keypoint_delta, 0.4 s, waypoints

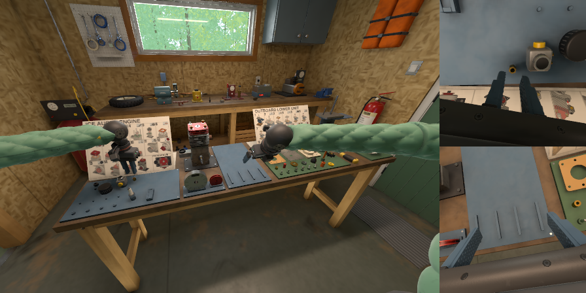R 172 392 563, -14 82 56, 97 0 25, 106. L -428 458 553, 0 100 -1, -100 0 0, 24. Base. Camera 518, 0 50 86, 100 0 0

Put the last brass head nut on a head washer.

R500500500 L500546500501499499500499501 B500500500
